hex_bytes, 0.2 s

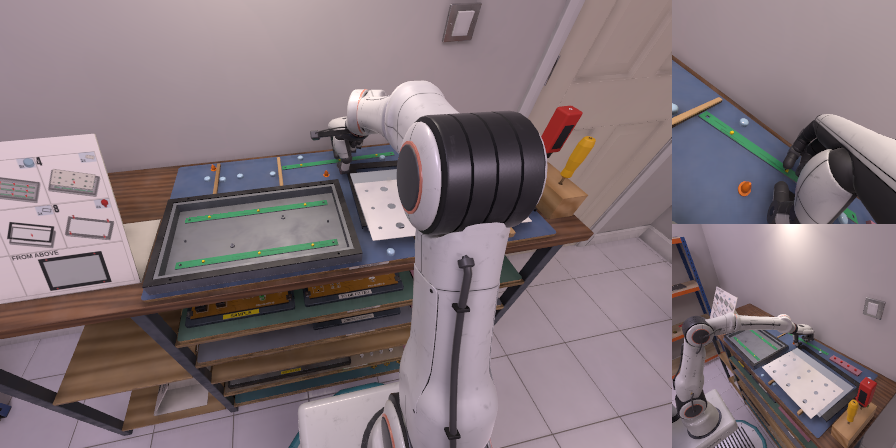R 11 523 762, -3 99 13, -22 -13 97, 11, tips 24 44 154, 25 90 157, 9 62 105, -14 57 94, -30 55 85. Base. Head -11 46. Camera 538, 0 72 70, 100 0 0

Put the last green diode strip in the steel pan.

7BB7F5807800800800EBA800800800800800800800800800800800800800800800800800800800800
